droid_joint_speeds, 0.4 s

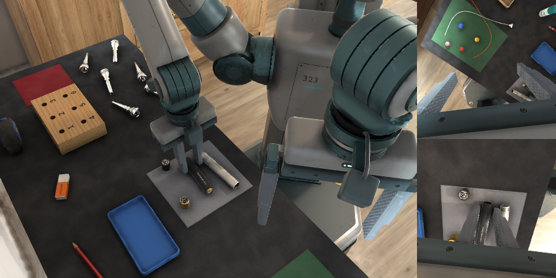R joints -4 145 5 141 138 -51 173, 334 -312 24, -7 6 -100, -67 73 9, 29. L joints 137 -11 -117 41 146 -105 48, 596 -92 282, 0 0 -100, 0 -100 0, 128. Torso joints 399. Camera 873 -203 738, -65 -8 -75, -15 99 2

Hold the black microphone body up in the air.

[0.00, 0.02, -0.02, 0.01, 0.00, 0.03, -0.02, 0.78, 0.00, 0.00, 0.00, -0.01, 0.00, 0.00, 0.00, 0.00, -0.001]
